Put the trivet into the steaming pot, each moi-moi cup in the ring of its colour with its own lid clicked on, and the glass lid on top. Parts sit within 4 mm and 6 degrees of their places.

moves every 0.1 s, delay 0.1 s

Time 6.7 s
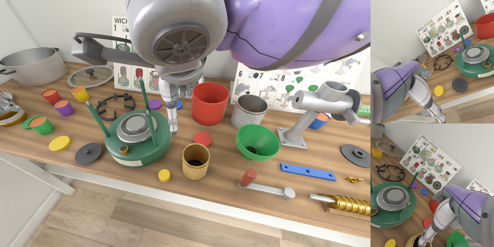C548 R494551310500600500506500600096t515488623i521606624m504606625r487607622e569504292 L404550296500600500495500400096t515512623i521394624m504394625r487393622e374543217 E503547

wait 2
Li501500500r500511501
Li502500500m501500500r500542494
Li502500500m502500500r502563467
Lr503551448
Lr503524456
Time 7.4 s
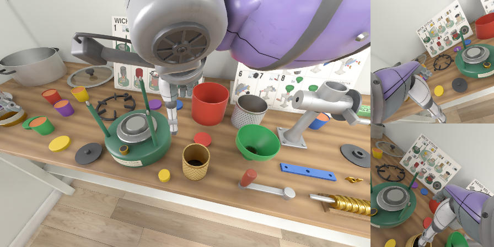C548 R494551310500600500505500600096t515488623i521606624m504606625r487607622e569504292 L404550296500600500495500400096t515512623i523395624m505394625r488437614e374543217 E503547

Lr501504478
Lr500501493
Lr500499496
Lr500499497
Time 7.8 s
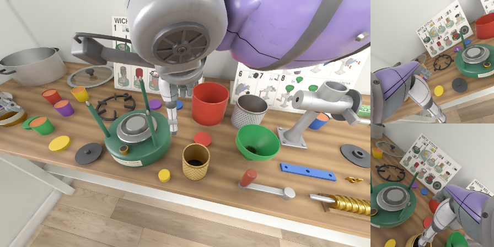C548 R494551310500600500505500600096t515488623i521606624m504606625r487607622e569504292 L404550296500600500495500400096t515512623i523394624m506394625r490461569e374543217 E503547

L501500501
L502500502
L503500503500501499500e500502505
L504500504500502498500e500504506
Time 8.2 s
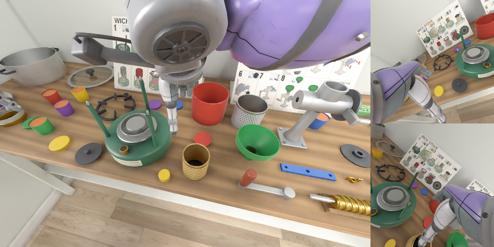C548 R494551310500600500506500600096t515488623i521606624m504606625r487607622e569504292 L405550296500600500495500400096t515512623i523394624m506394625r490460566e374543217 E503547

L505500505501502498500e500505506
L507500506501502499500e500502508
L509500507500502498500e499502509
L509499508500503498500e499502510
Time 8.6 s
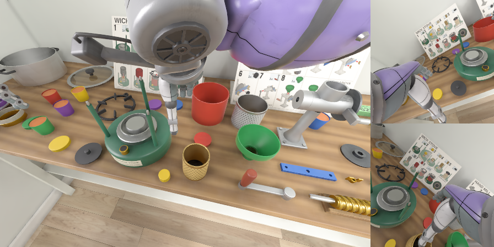C548 R494551310500600500506500600096t515488623i521606624m504606625r487607622e569504292 L407550298502600501492501400096t515512623i523394624m506394625r490460566e374545220 E503547

L510499508500503498500e500504514
L511498509501503498500e500502513
L512498510501504498500e500500514
L512497510500504499500e499499514
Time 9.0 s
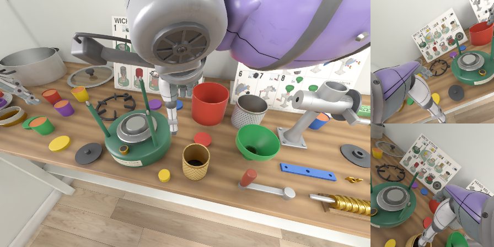C548 R494551310500600500506500600096t515488623i521606624m504606625r487607622e569504292 L412549302505600501488502401096t515512623i523394624m506394625r490460566e374545226 E503547

L512496510500504499500e500498516
L512495510501503500500e500497515
L512495510501503500500e501496517
L512494509500503500500e500494516
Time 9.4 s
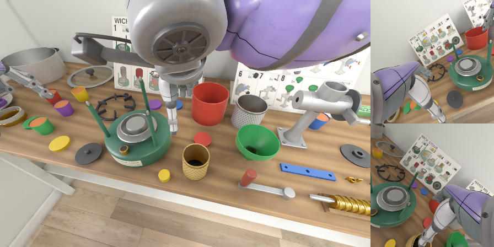C548 R494551310500600500506500600096t515488623i521606624m504606625r487607622e569504292 L417548306506600501482502402096t515512623i523394624m506394625r490460566e374544232 E503547

L511493509500503500500e500493515
L509493509501503501500e500492512
L508493509501502502500e500488511
L506493508500501502500e500488511
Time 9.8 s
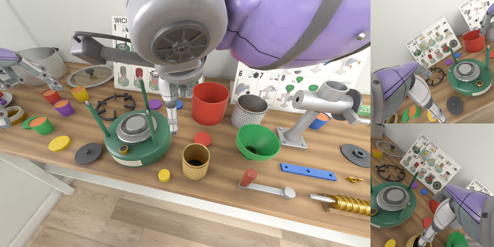C548 R494551310500600500506500600096t515488623i521606624m504606625r487607622e569504292 L421545310505600501478502403096t515512623i523394624m506394625r490460566e374540238 E503547

L505492507500500502500e500490510
L503492506500500503500e500488508
L501492505500499503500e500487506
L498492505500498503500e499487503
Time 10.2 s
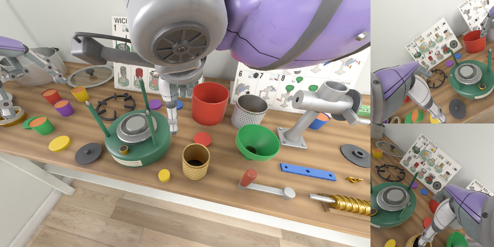C548 R494551310500600500506500600096t515488623i521606624m504606625r487607622e569504292 L423542313502600501477501403096t515512623i523394624m506394625r490460566e374535242 E503547

L496492504500498502500e499487501
L495493503500497502500e499488500
L493493502500496502500e498488498
L492494502500496502500e498489497
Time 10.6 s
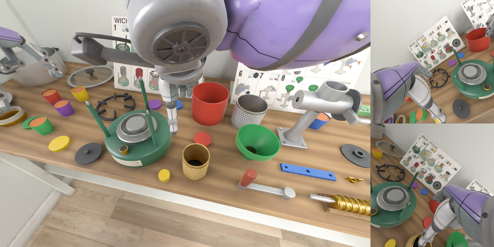C548 R494551310500600500505500600096t515488623i521606624m504606625r487607622e569504292 L422539314498600501480500402096t515512623i523394624m506394625r490460566e374530243 E503547

L491495501500496501500e498491494
Re500499499 L490495501500496501500e499491493
L489495500500495501500e499493493
L489496500501495500500e499496493
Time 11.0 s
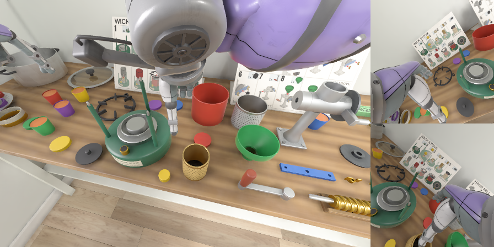C548 R494552310500600500506500600096t515488623i521606624m504606625r487607622e569504292 L418537315496600500486500401096t515512623i523394624m506394625r490460566e373526242 E503547

L489497500500495500500e499497492
L489498499500495499500
L490498499500495499500
L490499499500496499500
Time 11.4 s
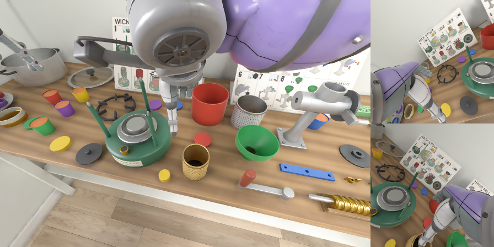C548 R494552310500600500506500600096t515488623i521606624m504606625r487607622e569504292 L413536315496600500493500400096t515512623i523394624m506394625r490460566e373524239 E503547

L491499499500496499500
L492499498500497499500e500501496
L493500498500497499500e500502496
L494500499500497499500e500502498
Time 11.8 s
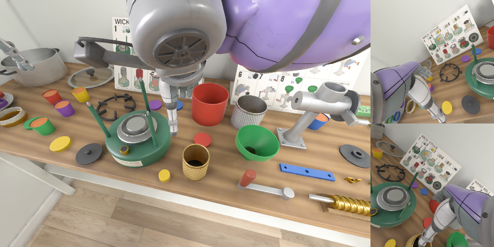C548 R494552310500600500505500600096t515488623i521606624m504606625r487607622e569504292 L409535314498600500499500400096t515512623i523394624m506394625r490460566e373523236 E503547

L495499500500498499500e500500498
L496500500500498499500e500500498
L497500499e499498496
L498500499e499498496
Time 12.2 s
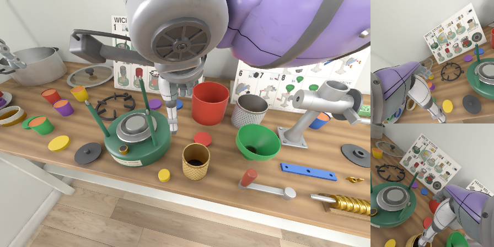C548 R494551310500600500505500600096t515488623i521606624m504606625r487607622e569503292 L407534314499600500503500400096t515512623i523394624m506394625r490460566e372523235 E503547

Le499499498
Le499501500
Le499501500
Le499500500
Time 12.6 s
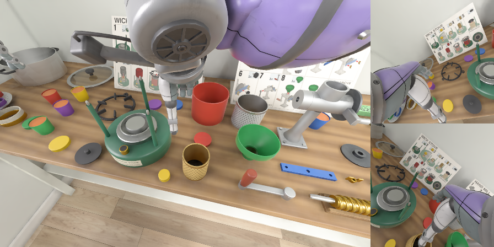C548 R494551310500600500506500600096t515488623i521606624m504606625r487607622e569503292 L407534314500600500503500400096t515512623i523394624m506394625r490460566e372523234 E503547

Le499500500
hold
hold
hold
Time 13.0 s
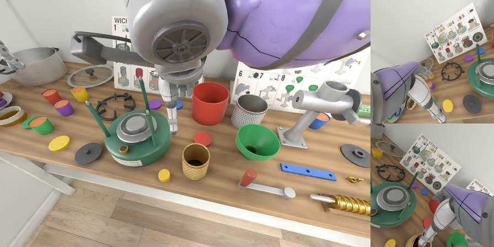C548 R494551310500600500505500600096t515488623i521606624m504606625r487607622e569504292 L407534314500600500503500400096t515512623i523394624m506394625r490460566e372523234 E503547

Rr500498500
Ri501500500m501500500r500475500
Ri502500500m502500500r501445484
Ri502500500r502441459
Rr503462446
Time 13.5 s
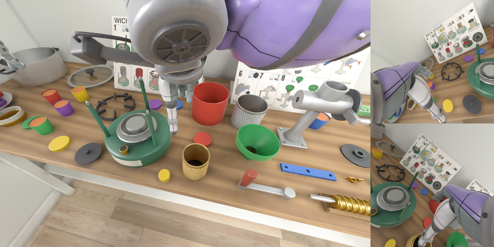C548 R494551310500600500505500600096t515488623i522605624m505606625r488564615e569504292 L407534314500600500503500400096t515512623i523394624m506394625r490460566e372523234 E503547

Rr501489464
Rr501499484
Rr500500495
hold
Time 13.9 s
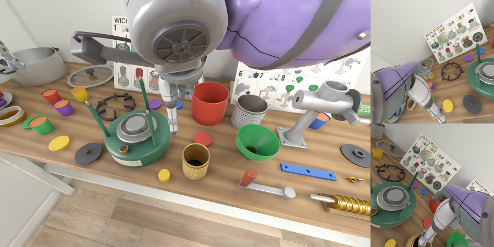C548 R494551310500600500506500600096t515488623i523606624m506606625r490541568e569504292 L407534314500600500503500400096t515512623i523394624m506394625r490460566e372523234 E503547

B500497500
B499492500
L501500500 B498487500
B496482500
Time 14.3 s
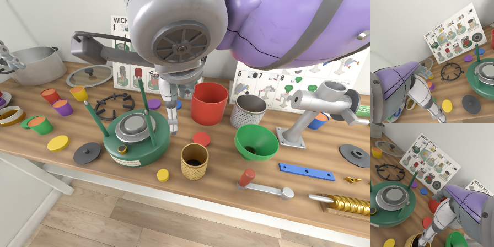C548 R495551310500600500506500600096t515488623i523606624m506606625r490540566e568503292 L407535314500600500503500400096t515512623i523394624m506394625r490460566e372523234 E503547

B496477500
B495472500
B495469500
B494467500
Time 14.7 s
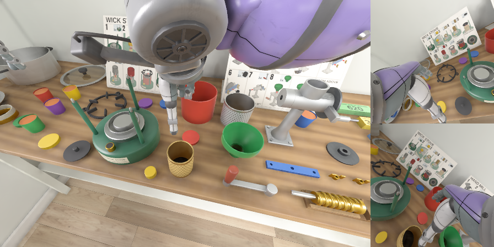C548 R494551310500600500506500600096t515488623i523606624m506606625r490540566e567503292 L407535314500600500503500400096t515512623i523394624m506394625r490460566e371523234 E503547

B494464500
B494462500
B494462500
B493462499
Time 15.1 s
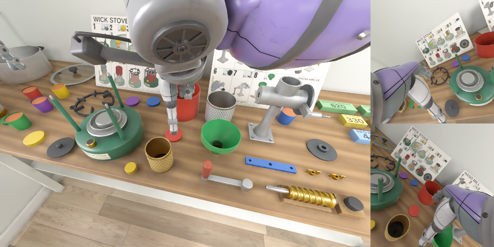C548 R494551310500600500506500600096t515488623i523606624m506606625r490540566e567504292 L407535314500600500503500400096t515512623i523394624m506394625r490460566e370523234 E503547

B493463499
B494463500
B495466500
B495469500
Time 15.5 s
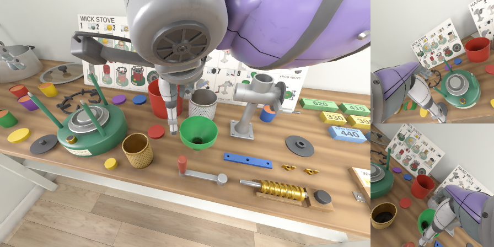C548 R494551310500600500505500600096t515488623i523606624m506606625r490540566e567504292 L407534314500600500503500400096t515512623i523394624m506394625r490460566e370523234 E503547

B495473500
B496478500
B497482500
B498486500
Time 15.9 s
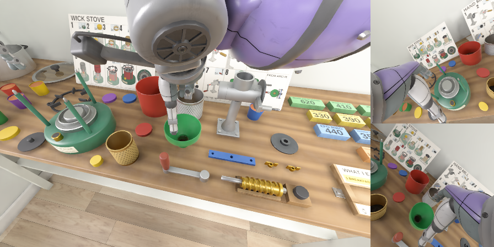C548 R494551310500600500505500600096t515488623i523606624m506606625r490540566e568504292 L407534314499600500503500400096t515512623i523394624m506394625r490460566e371523234 E503547

B499491500
hold
hold
R500499501i501498501 L500502501i501502501
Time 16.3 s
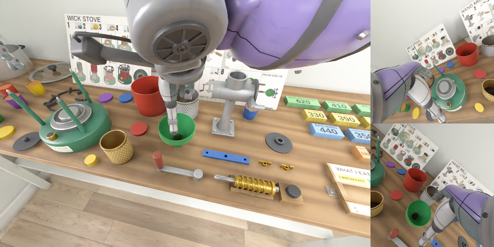C548 R494551310500600500505500600096t515488623i523606624m506606625r490540566e568504292 L407534314499600500503500400096t515512623i523394624m506394625r490460566e372523234 E503547

R510494505500499501500t500506501i500491501m500494500 L508507504500499500500t500494501i500509501m500506500
R521488511500499503500t500511501i500486501m500488500 L518514508500498499500t500489501i500514501m500512500
R532482517500498504500t500511501i500488500m500488500 L529522513500497499500t500489501i500512500m500512500
R540478522500497505500t500506500i500497500m500490500 L535528516500496500500t500494500i500503500m500510500
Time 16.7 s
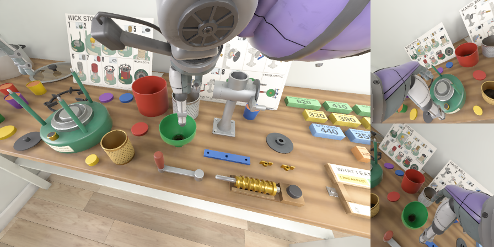C548 R500548313498600500504500600085t515496624i523594626m506598625r490540566e574504290 L411538316500600500505500400085t515504624i523406626m506402625r490460566e372523236 E503547

R546475525500495506500t500506500i500498500 L540533518500495500500t500494500i500502500
R548477526500495506500t500505501i500497500m500499500 L541534519500495500500t500495501i500503500m500502500
R550481527500494507500t500514501i500492500m500495500r500500498 L541534519500496500500t500485501i500509500m500505500r500500498
R550485527500494507500t500503500i501500500m500499500r500499500 L541533519500496500500t500498500i501500500m500501500r500500499
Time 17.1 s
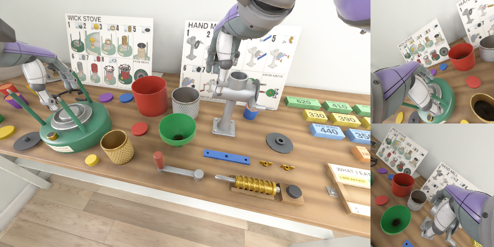C548 R518538323489599499498500600072t515503625i523589626m506591625r490540566e593507280 L428552323500600500512500401071t515497625i523411626m506409625r490460566e376530251 E503547

R553491528500494507500t500508499i500498500m500495499r500500499 L542534519500495500500t500491499i500502500m500505499r500500499
R553497527500494506500t500494499i500504500m501502500r500500501e527515473 L541534518500495500500t500506499i500496500m500498500r500500501e525521539
R553506526500495506500e523515475 L539536518500495500500e525519534
R552512526500496507500 L536539517500496500500e528522530
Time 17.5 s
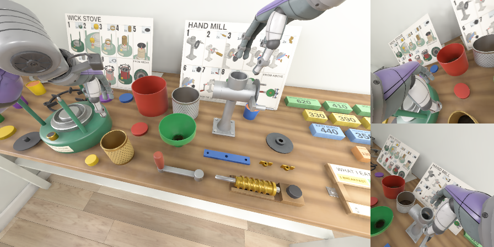C548 R540535334479598498489500599065t515508624i524589626m506589625r490540565e607514268 L445566331500600500518499402065t515492624i524412626m506412625r490460565e385539268 E503547

R549521525500497506500m500501500 L530542514500496500500e524525521
R545527524500498505500 L523542510501496500500e519523513
R539536522500500505500 L514536506501497500500
R533542521500502504500 L506527502500498500500
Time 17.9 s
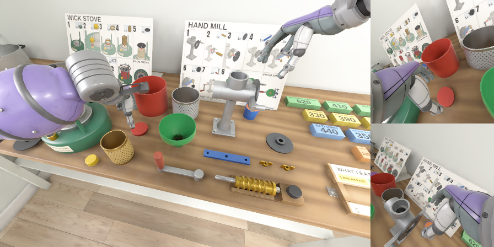C548 R560544344471596496485499599071t515504624i524590626m507590625r490540566e613521261 L457583336500600500524500403071t515496624i524410626m506410625r490460566e395549278 E503547

R524549518500503504500 L501515501
R516553516499504503500 L500506500500499500500
R508554513499504502500
R504552511500504501500
